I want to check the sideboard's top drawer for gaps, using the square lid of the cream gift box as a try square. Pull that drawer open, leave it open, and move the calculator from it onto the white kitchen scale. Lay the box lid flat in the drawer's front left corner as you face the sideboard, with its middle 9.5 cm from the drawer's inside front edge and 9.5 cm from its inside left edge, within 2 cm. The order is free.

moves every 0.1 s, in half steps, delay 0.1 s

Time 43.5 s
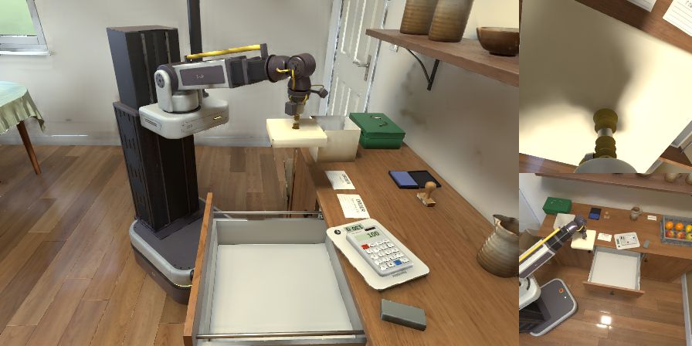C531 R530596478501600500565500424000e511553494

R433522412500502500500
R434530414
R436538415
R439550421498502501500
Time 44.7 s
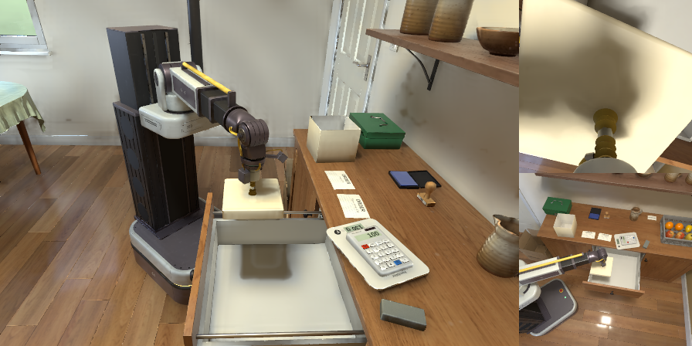C531 R500636438500600500562500422000e487586459

R491552488
R496526495
hold
R500500500
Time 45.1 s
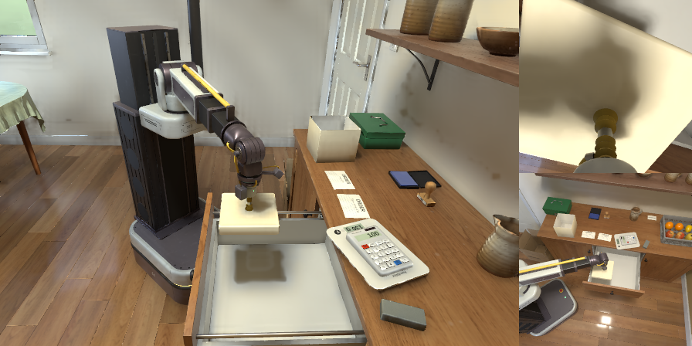C531 R498643436500600500562500422000e486592458

hold
hold
R500516500
R499538503
R497564503
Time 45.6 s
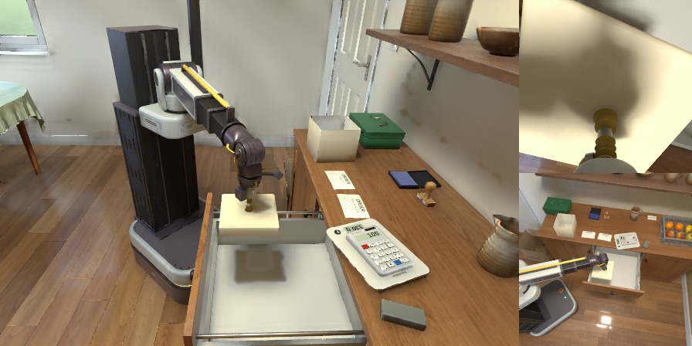C531 R498646436500600500562500422000e486595458

R497582503
R497596503
R497600503
R493600505
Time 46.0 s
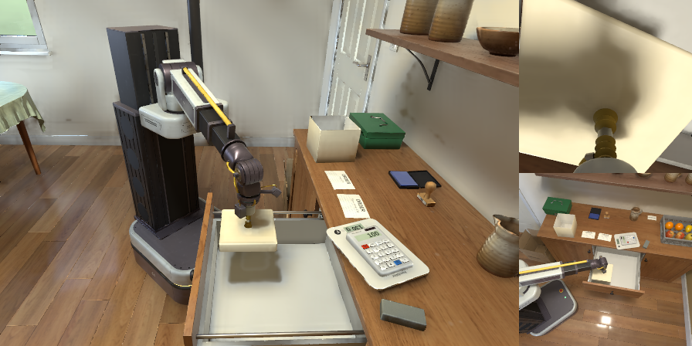C531 R498665437500600500562500422000e485611458

R491596506
R490590508
R491584510
R489576511
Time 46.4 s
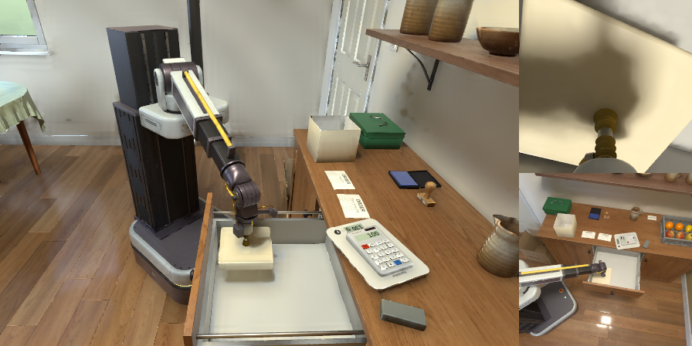C531 R495686439500600500562500422000e484627459

R490568508
R493550505
R496534501
R498524501
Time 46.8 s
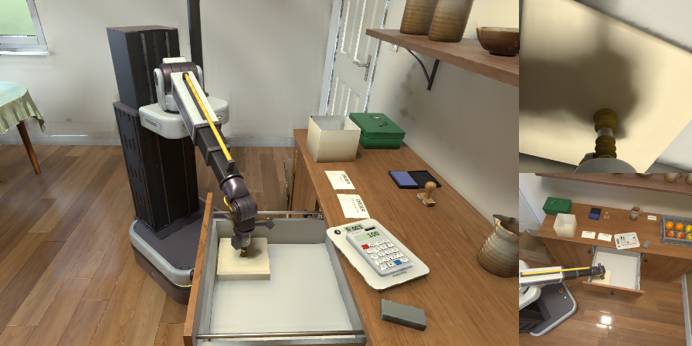C531 R494695439500600500562500422000e483636459

R500520500
R502512499
hold
hold
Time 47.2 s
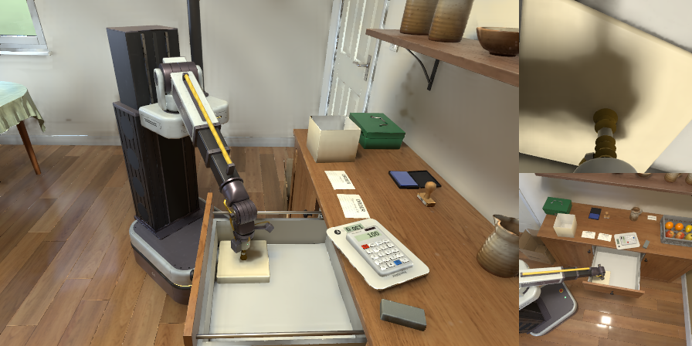C531 R494697439500600500562500422000e483638459

R500506500500500500530
hold
hold
hold
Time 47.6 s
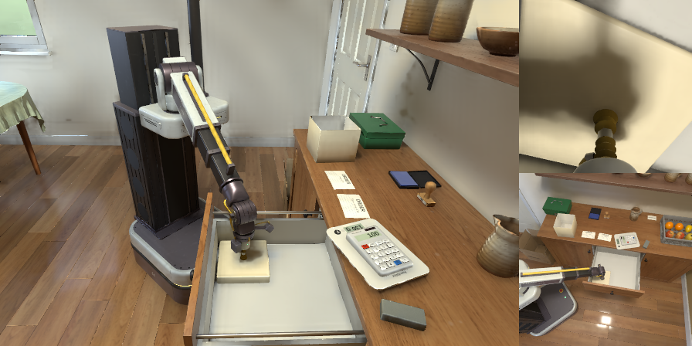C531 R494697439500600500562500422040e483639459

hold
hold
R500492500
R500474500
R502446499
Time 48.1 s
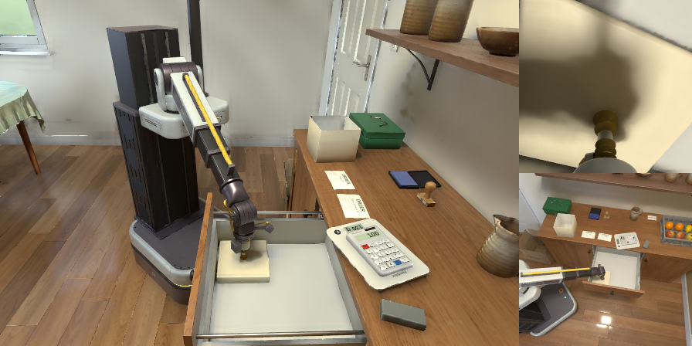C531 R494696440500600500562500422040e483637459

R502418499
R500400500
R502392499
R503392497
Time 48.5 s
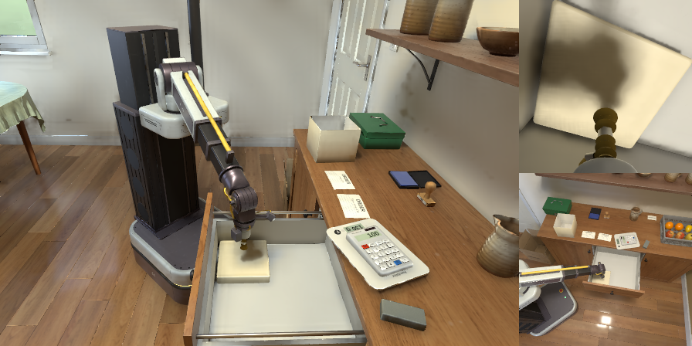C531 R494679439500600500562500422040e483621460

R505390496
R507390495
R508390493
R510390492
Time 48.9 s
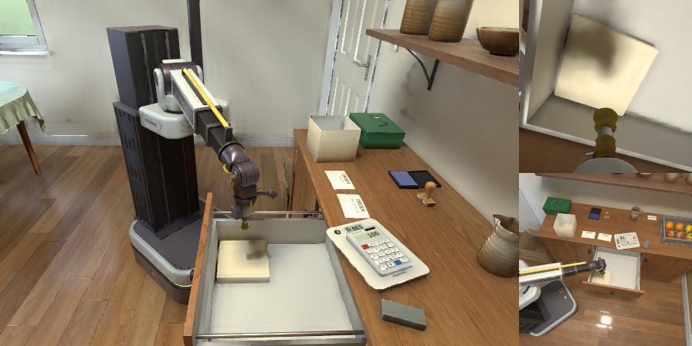C531 R496657438500600500562500422040e484601460

R510390492
R508392493
R508396493
R506414493
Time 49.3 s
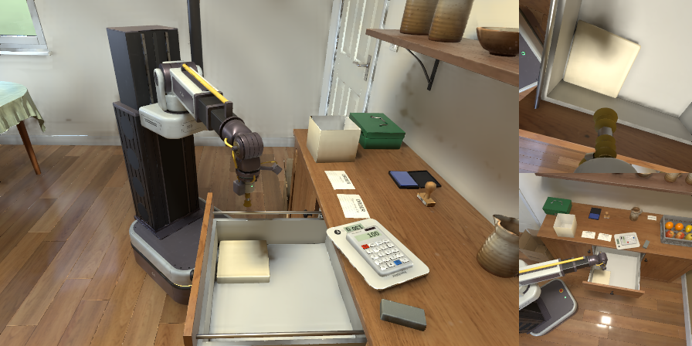C531 R497632437500600500562500422040e485583458

R507436495
R503462497
R502484499
hold
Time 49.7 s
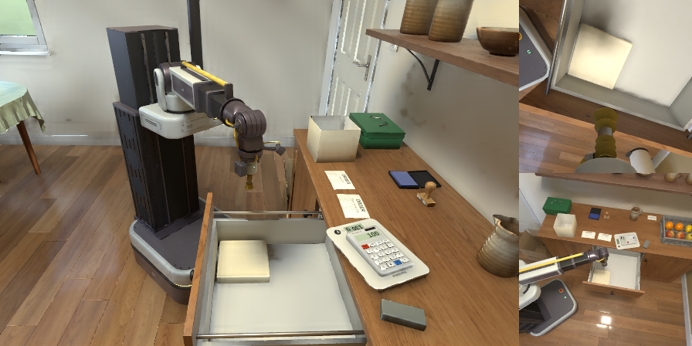C531 R498623436500600500562500422040e486575458

hold
hold
hold
hold
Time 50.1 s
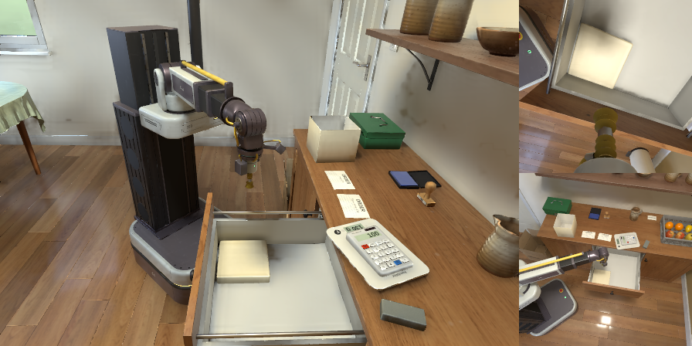C531 R498623436500600500562500422040e486575458

hold
hold
hold
hold
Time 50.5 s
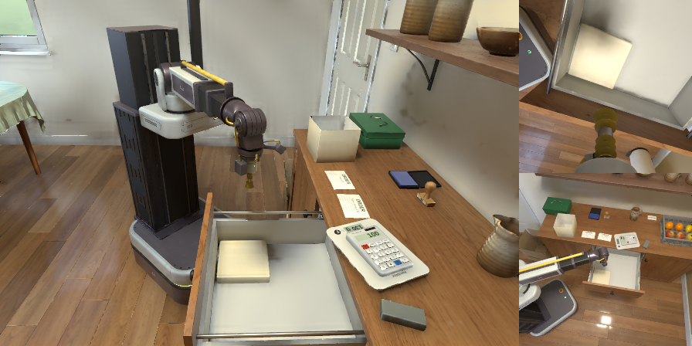C531 R498623436500600500562500422040e486575458

done
